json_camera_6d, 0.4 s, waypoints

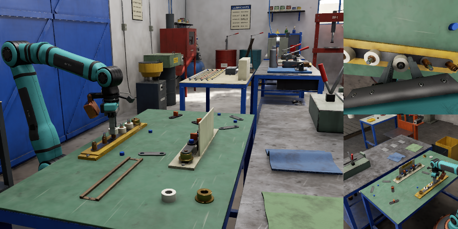R -246 64 1333, 2 97 23, 4 23 -97, 39. Base. Camera 429, -2 -97 -24
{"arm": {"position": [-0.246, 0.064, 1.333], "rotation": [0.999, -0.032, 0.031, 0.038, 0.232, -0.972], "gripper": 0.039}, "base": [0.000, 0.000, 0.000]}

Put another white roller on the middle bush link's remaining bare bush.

{"arm": {"position": [-0.245, 0.082, 1.337], "rotation": [0.999, -0.032, 0.031, 0.038, 0.232, -0.972], "gripper": 0.030}, "base": [0.000, 0.000, 0.000]}
